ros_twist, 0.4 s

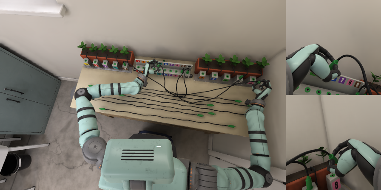R 586 -539 129, 91 27 -31, 39 -77 50, 2, tips 13 29 89, 17 49 92, 6 38 53. L 599 16 165, 43 -88 -19, -88 -36 -31, 2, tips 14 -28 90, 15 -48 92, 6 -38 53. Base. Camera 195 -36 940, 25 15 -96, 18 -98 -10

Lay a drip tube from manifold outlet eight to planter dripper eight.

right_twist: {linear: {x: -0.002, y: -0.047, z: -0.002}, angular: {x: 0.69, y: -0.11, z: -0.64}}
right_gripper: {position: 0.000}
right_thumb: {thumb_x: 0.002, thumb_y: -0.016, thumb_z: 0.012}
right_index: {index_x: -0.003, index_y: 0.018, index_z: 0.012}
right_middle: {middle_x: 0.000, middle_y: 0.000, middle_z: 0.000}
left_twist: {linear: {x: 0.036, y: -0.140, z: -0.082}, angular: {x: -0.33, y: 0.36, z: 0.90}}
left_gripper: {position: 0.000}
left_thumb: {thumb_x: 0.000, thumb_y: 0.000, thumb_z: 0.000}
left_index: {index_x: 0.000, index_y: 0.000, index_z: 0.000}
left_middle: {middle_x: 0.000, middle_y: 0.000, middle_z: 0.000}
cmd_vel: {linear: {x: 0.000, y: 0.000}, angular: {z: 0.000}}
